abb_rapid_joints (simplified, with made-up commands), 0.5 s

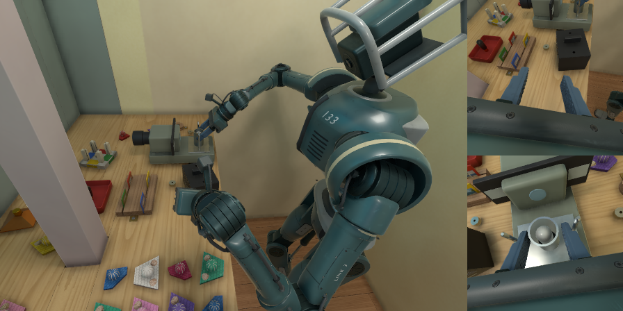R joints 75 63 -87 124 40 -57 -120, 506 -210 1023, 69 17 -70, 25 -97 1, 49. L joints 18 27 13 127 76 -97 136, 430 202 1114, 45 -71 -54, -89 -35 -28, 50. Torso joints 465. Base. Camera 310 608 1547, 5 -80 -60, -99 -12 7
T_ROB_R: MoveAbsJ [74.7,63.4,-87.2,124.2,39.8,-57.1,-120.2], v10, fine, tool0;
T_ROB_R: g_MoveTo 49.1;
T_ROB_L: MoveAbsJ [18.5,26.9,12.9,126.6,76.1,-96.8,136.4], v10, fine, tool0;
T_ROB_L: g_MoveTo 50.3;
Set_torso [465.5];
Set_base [0.0,0.0,0.0];

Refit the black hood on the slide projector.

T_ROB_R: MoveAbsJ [77.1,65.8,-85.6,129.9,42.9,-60.9,-120.1], v80, fine, tool0;
Set_base [0.1,0.1,0.0];
